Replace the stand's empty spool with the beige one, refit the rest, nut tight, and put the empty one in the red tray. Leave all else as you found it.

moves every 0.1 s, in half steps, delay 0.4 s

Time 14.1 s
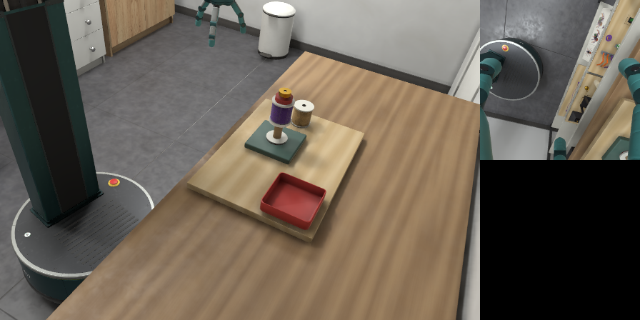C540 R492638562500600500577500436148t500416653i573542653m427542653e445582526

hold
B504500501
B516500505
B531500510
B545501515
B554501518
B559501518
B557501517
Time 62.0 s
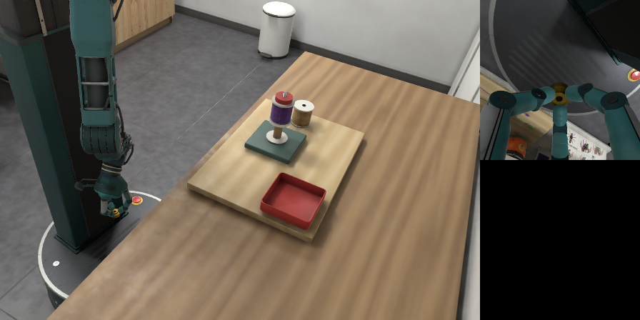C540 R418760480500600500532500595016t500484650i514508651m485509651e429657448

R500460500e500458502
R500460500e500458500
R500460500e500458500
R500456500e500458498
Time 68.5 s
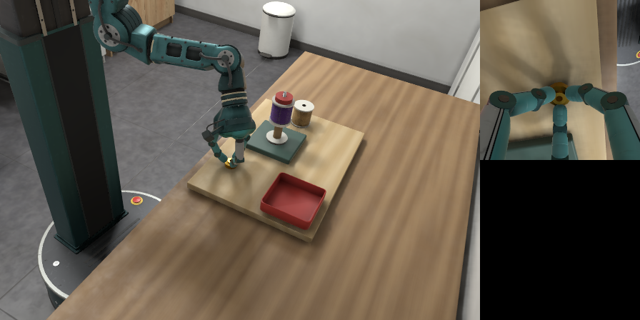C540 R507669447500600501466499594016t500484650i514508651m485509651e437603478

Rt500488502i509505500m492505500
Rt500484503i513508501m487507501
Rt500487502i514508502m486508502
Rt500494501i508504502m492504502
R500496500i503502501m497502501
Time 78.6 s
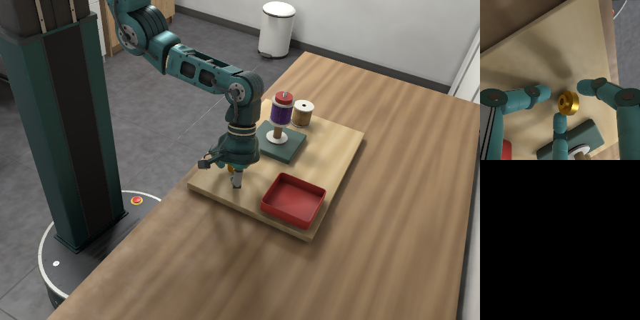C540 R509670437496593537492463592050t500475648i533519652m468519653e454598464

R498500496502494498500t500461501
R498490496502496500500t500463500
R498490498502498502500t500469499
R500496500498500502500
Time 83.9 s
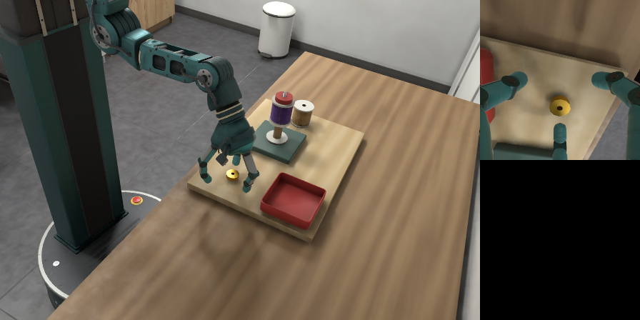C540 R506665428500600500429500571088t500447653i545526653m455526652e437603474

R511490521
R505496512
R502498504
hold
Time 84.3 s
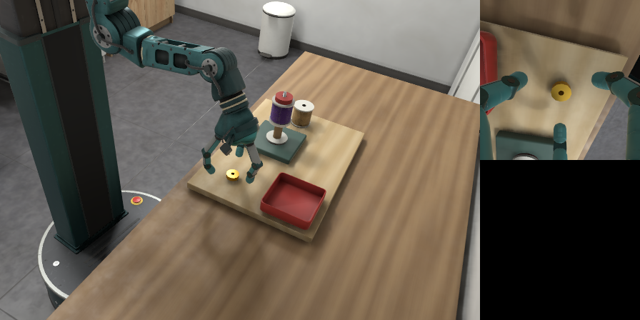C540 R509662434500600500429500570088t500447653i545526653m455526652e437603475

hold
R500490502t500494500i506503500m495503500
R500478504t500489500i510506500m490506500
R503464514t500488500i511506500m489506500
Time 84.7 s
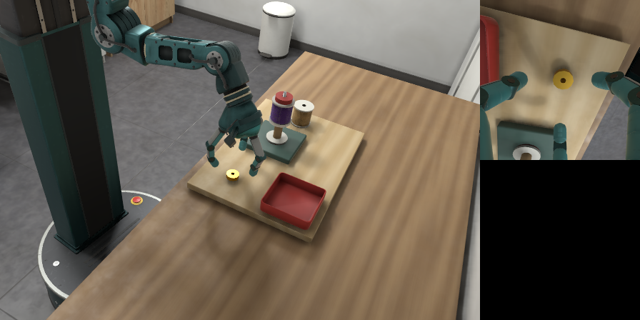C540 R510660437500600500429500571088t500447653i545526653m455526652e437603476

R503454524
R508444542
R514438559
R524438573
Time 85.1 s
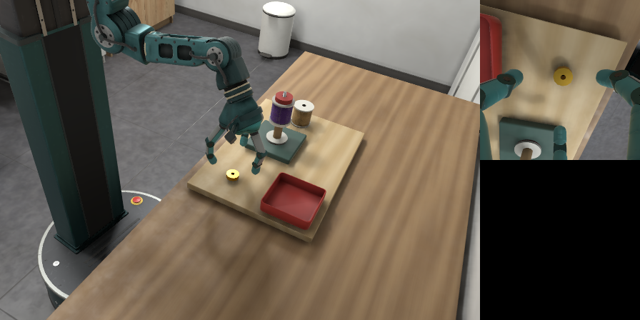C540 R510657437500600500429500571103t500439653i552530653m448530653e437603476

R533440578
R545446576
R556452571
R568460560
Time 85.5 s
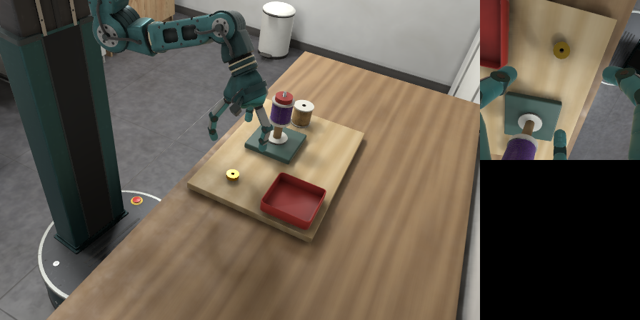C540 R512645447501600500429501571114t500434653i556533653m443533653e437603477

R571466552
R566476538
R558486527
R539496518
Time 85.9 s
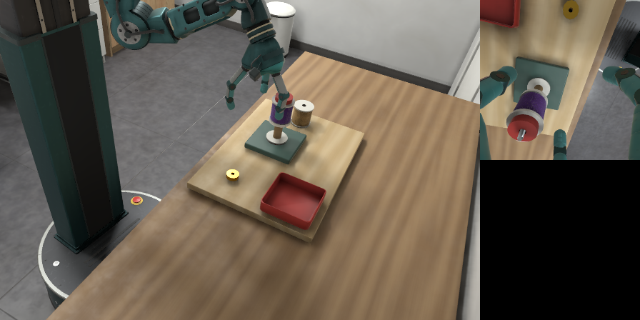C540 R522634463500600500429501571114t500434653i557533653m443533653e447602479

R523502511
R510504503
hold
hold
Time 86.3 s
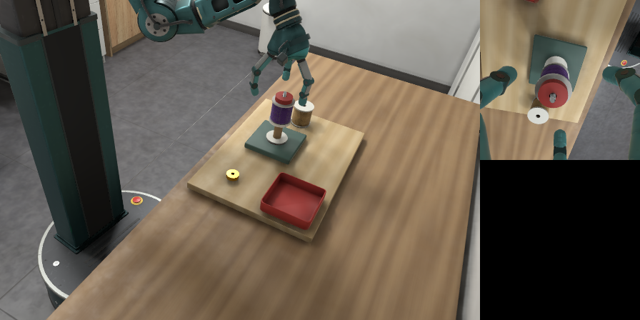C540 R536630470500600500429500571114t500434653i557533653m443533653e461597482

hold
R500512500t500508500i497498500m505497500
R500526500t500514500i492495500m510495500
R498534500i491495500m510494500
R498534500i491495500m510494500
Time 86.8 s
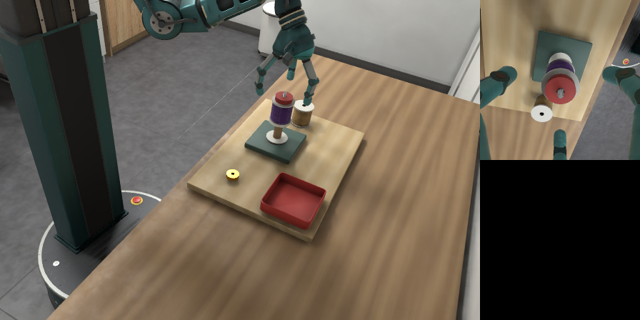C540 R538630471500600500429500571114t500434653i557533653m443533653e463595482

R500530500i491495500m510494500
R500526500t500502500i490494500m510494500
R500518500t500505500i490494500m510494500
R500510500t500510500i489494500m510494500
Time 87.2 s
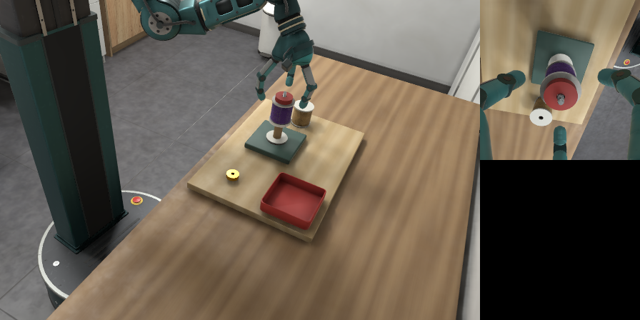C540 R538635471500600500429500571095t500446653i550529653m451528653e462596482

R500504500t500512500i489494500m511494500
R500502500t500512500i489493500m511494500
Rt500513500i489494500m509495500
Rt500513500i499499500m500500499
